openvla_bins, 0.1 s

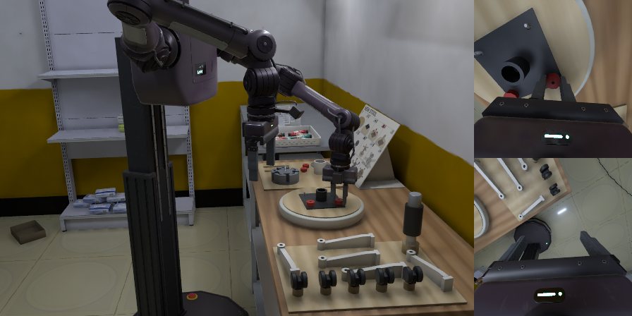R 62 24 1100, 3 95 30, -39 29 -88, 110. L 355 147 1581, 3 95 30, 91 10 -40, 27. Base. Camera 693, -3 -95 -30

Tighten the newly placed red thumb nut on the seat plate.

128 128 128 128 128 128 255 128 128 128 129 169 141 0 128 128 128
